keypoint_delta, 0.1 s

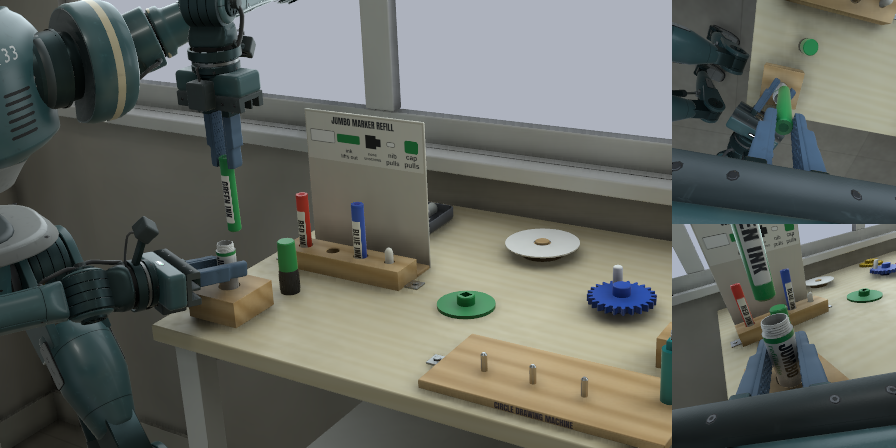R -187 606 1423, 85 9 52, 53 -1 -85, 26. L -180 452 1434, 0 100 0, 81 0 -59, 17. Base. Camera 1433, -3 36 93, 100 7 0

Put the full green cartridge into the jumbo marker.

R500500500514500479487501522 L488502490485499507513499487
